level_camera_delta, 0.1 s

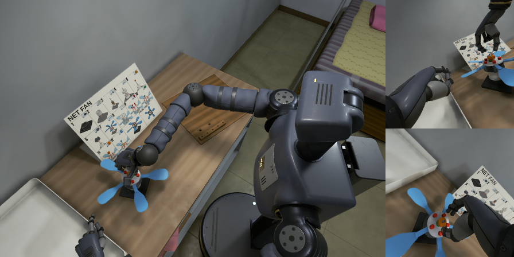R -218 904 410, 0 100 0, -91 0 42, 37, tips 16 21 124, 23 73 125, 6 73 125, -10 40 66, -21 39 60. L -293 937 182, -10 82 56, 60 50 -62, 0, tips 33 -78 95, 29 -109 122, 6 -40 64, -10 -37 59, -22 -38 55. Base. Camera 1088, 4 82 57, 100 -5 0

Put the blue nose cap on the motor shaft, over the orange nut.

R504494507500500500499t500500500i500500500m500499500r500501499l499500499 L500500500500500500500t501500500i500500500m500500500r500500500l500500500 B500500500
